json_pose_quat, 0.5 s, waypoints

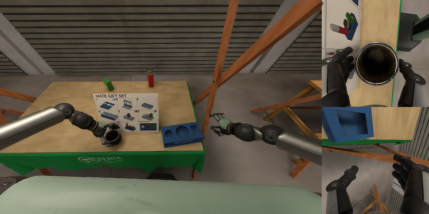R 483 -338 144, 62 9 -78, 77 13 63, 84, tips 0 -52 145, 23 50 146, 0 50 147, -23 50 147. L 403 330 77, 2 -38 -93, -100 -4 -1, 104, tips 0 61 145, 23 -61 147, 0 -60 147, -23 -61 147. Base. Head 2 52. Camera 128 3 759, 61 2 -79, 3 -100 0
{"right": {"position": [0.483, -0.338, 0.144], "rotation": [0.220, 0.609, 0.719, 0.251], "gripper": 0.084, "thumb": [0.000, -0.052, 0.145], "index": [0.023, 0.050, 0.146], "middle": [0.000, 0.050, 0.147], "ring": [-0.023, 0.050, 0.147]}, "left": {"position": [0.403, 0.330, 0.077], "rotation": [0.132, 0.706, -0.681, 0.142], "gripper": 0.104, "thumb": [0.000, 0.061, 0.145], "index": [0.023, -0.061, 0.147], "middle": [0.000, -0.060, 0.147], "ring": [-0.023, -0.061, 0.147]}, "base": [0.000, 0.000, 0.000], "head": [0.033, 0.908]}

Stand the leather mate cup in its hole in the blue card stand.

{"right": {"gripper": 0.085}, "left": {"position": [0.403, 0.330, 0.078], "gripper": 0.090, "thumb": [0.000, 0.058, 0.145], "index": [0.023, -0.053, 0.147], "middle": [0.000, -0.051, 0.147], "ring": [-0.023, -0.052, 0.147]}}
